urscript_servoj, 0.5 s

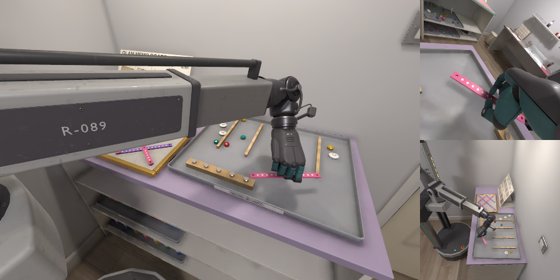R joints 24 80 172 -31 -101 123, 549 -337 64, 0 0 -100, -84 -54 0, 0, tips 18 35 104, 19 59 104, 7 33 75, -8 29 69, -18 31 61. Torso joints 674. Base. Camera 124 -349 458, 69 42 -58, 51 -86 -1
servoj([0.4240, 1.4019, 0.172, -0.5392, -1.7650, 2.1402])
rq_move(255)
set_thumb([0.018, 0.035, 0.104])
set_index([0.019, 0.059, 0.104])
set_middle([0.007, 0.033, 0.075])
set_ring([-0.008, 0.029, 0.069])
set_little([-0.018, 0.031, 0.061])
set_torso([0.674])
set_base([0.000, 0.000, 0.0000])

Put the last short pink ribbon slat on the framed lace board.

servoj([0.3424, 1.3903, 0.136, -0.6266, -1.5942, 1.8963])
rq_move(254)
set_thumb([0.017, 0.037, 0.103])
set_index([0.020, 0.056, 0.102])
set_middle([0.007, 0.033, 0.076])
set_ring([-0.009, 0.029, 0.067])
set_little([-0.016, 0.031, 0.063])
